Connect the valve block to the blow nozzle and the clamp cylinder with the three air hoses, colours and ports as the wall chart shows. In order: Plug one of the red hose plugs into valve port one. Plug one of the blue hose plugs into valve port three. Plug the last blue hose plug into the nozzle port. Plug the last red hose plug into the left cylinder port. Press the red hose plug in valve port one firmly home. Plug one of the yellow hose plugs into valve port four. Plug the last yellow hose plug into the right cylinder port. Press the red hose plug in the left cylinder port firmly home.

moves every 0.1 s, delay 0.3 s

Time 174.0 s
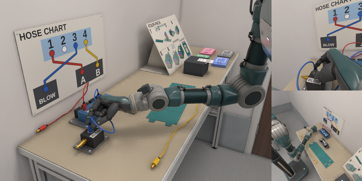C526 R470602411437556445422460548000t515537624i517558626m506545562r490543556l478542551e600589441

Rt502520492i502479491
Rt502523491i502476490
R500497499t503526490i499474488
Rt505528488i500473486
Rt506530486i504471484
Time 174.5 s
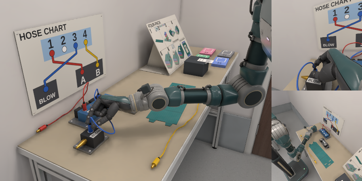C526 R470602411437555445422460548000t514536624i522556626m506545562r490543556l478542551e600589441

hold
Ri505475486
Rt503525488
R502505501t500497501i499504501m500498509r500498507l501498506
R502507501t500494502i499508502m500498512r500497510l501497509
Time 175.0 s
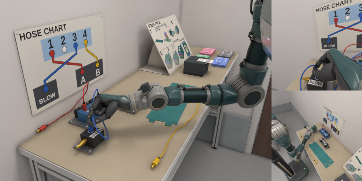C526 R469600410437555445422459548000t515542623i517550624m506545562r490543556l478542551e599589441

Rt500486502i498514501r500498509
R502506501t498481502i498516500
Rt496480501i499511500
Rt498491500i500503500
Rt499501500i500498500
